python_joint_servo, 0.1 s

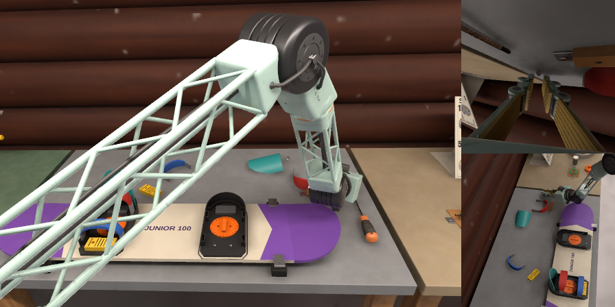R joints 45 65 91 160 43 8, 894 -743 32, 79 -46 -41, 50 87 -1, 21. Torso joints 145. Camera -93 -367 717, 86 5 -51, 4 -100 -3
arm.servo_j([0.779, 1.139, 1.591, 2.800, 0.756, 0.142])
arm.gripper.move(0.021)
torso.move(0.145)

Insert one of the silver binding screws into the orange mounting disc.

arm.servo_j([0.776, 1.147, 1.588, 2.813, 0.758, 0.135])
